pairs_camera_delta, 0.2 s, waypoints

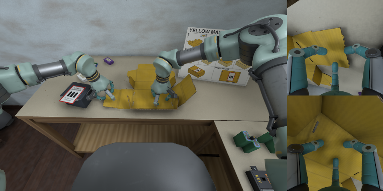R 87 23 656, 1 65 76, -100 6 -4, 59, tips 0 -41 143, 28 16 142, -34 22 142. L -186 6 663, 27 59 76, -93 35 6, 46, tips 0 33 134, 26 -15 132, -26 -15 132. Base. Head 0 48. Camera 516, 0 -67 -74

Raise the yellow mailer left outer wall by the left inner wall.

R: position x=+0 y=+13 z=+11 rotation rx=-1.1 ry=-0.6 rz=-0.1 grip=+9 thumb thumb_x=+0 thumb_y=+5 thumb_z=+0 index index_x=+14 index_y=+10 index_z=+3 middle middle_x=-3 middle_y=+1 middle_z=+3 | L: position x=+8 y=-10 z=-10 rotation rx=-0.1 ry=+0.4 rz=+0.0 grip=-16 thumb thumb_x=+0 thumb_y=-9 thumb_z=-3 index index_x=+0 index_y=+0 index_z=+0 middle middle_x=+0 middle_y=+0 middle_z=+0 | base forward=+0 left=+0 turn_left=+0.0 | head pan=-0.1 tilt=+0.0
